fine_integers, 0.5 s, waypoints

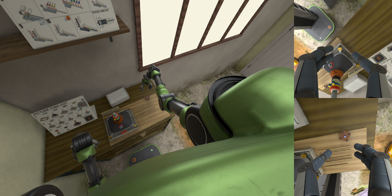R 648 -290 1006, 0 1 -100, -7 -100 0, 55, tips 0 -37 145, 12 35 146, -12 36 147. L 348 269 1073, 0 0 -100, 76 65 0, 46, tips 0 31 145, 12 -31 147, -12 -31 146. Base. Camera 95 -31 1820, 47 -23 -85, -43 -90 0
64755,-28958,100591,-31344,1155,58,5525,0,-3676,14516,1151,3528,14614,-1152,3590,14673,34842,26911,107318,13144,28526,-66,4559,0,3148,14489,1152,-3149,14658,-1152,-3093,14618,0,0,0

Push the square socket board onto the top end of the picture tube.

64609,-29753,87543,-31401,1175,94,5536,0,-3734,14519,1151,3563,14619,-1151,3625,14677,34887,26956,94341,13142,28524,-85,4635,0,3154,14484,1151,-3139,14665,-1152,-3149,14605,4,-12,-2
